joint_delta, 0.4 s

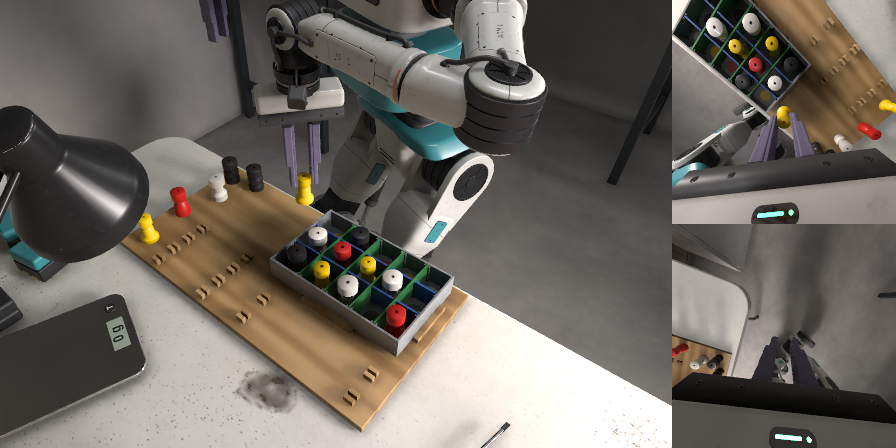R joints 88 69 -70 133 -78 103 -58, 318 -269 210, 0 0 -100, -84 -54 0, 24. L joints 86 55 -84 128 89 -93 -35, 352 205 140, 1 0 -100, 95 -31 1, 23. Torso joints 309. Base. Camera 637 828 669, -36 -64 -68, -87 49 -1

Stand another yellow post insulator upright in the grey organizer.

R500500500500499500500500 L480617503570495510392477 B500500500
